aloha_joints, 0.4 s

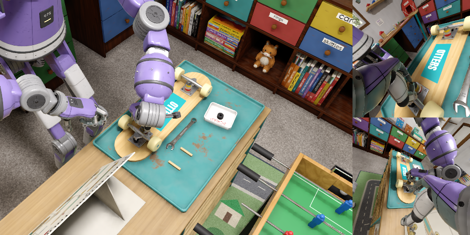R joints 98 73 -109 135 56 -35 12, 333 -147 176, 0 -1 -100, 50 87 -1, 74, tips 14 2 124, 24 91 126, 7 92 125, -10 40 66. L joints 85 -1 -96 50 87 -104 -157, 421 21 69, 0 0 -100, 85 -52 0, 2, tips 19 -34 106, 18 -57 108, 6 -44 63, -10 -42 56. Torso joints 467. Base. Camera 827 -478 967, -30 53 -79, 80 59 9
[1.488, -0.016, -1.677, 0.878, 1.519, -1.808, -2.734, 0.02, 0.019, -0.034, 0.106, 0.018, -0.057, 0.108, 0.006, -0.044, 0.063, -0.010, -0.042, 0.056, 1.708, 1.267, -1.895, 2.349, 0.985, -0.609, 0.201, 0.77, 0.014, 0.002, 0.124, 0.024, 0.091, 0.126, 0.007, 0.092, 0.125, -0.010, 0.040, 0.066, 0.467, 0.000, 0.000, 0.000]

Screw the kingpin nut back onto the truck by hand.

[1.470, 0.005, -1.615, 0.852, 1.558, -1.789, -2.607, 0.04, 0.019, -0.032, 0.106, 0.019, -0.059, 0.108, 0.006, -0.044, 0.063, -0.010, -0.042, 0.056, 1.708, 1.266, -1.895, 2.349, 0.985, -0.609, 0.201, 0.78, 0.015, 0.002, 0.124, 0.024, 0.091, 0.126, 0.007, 0.092, 0.125, -0.010, 0.040, 0.065, 0.467, 0.000, 0.000, 0.000]
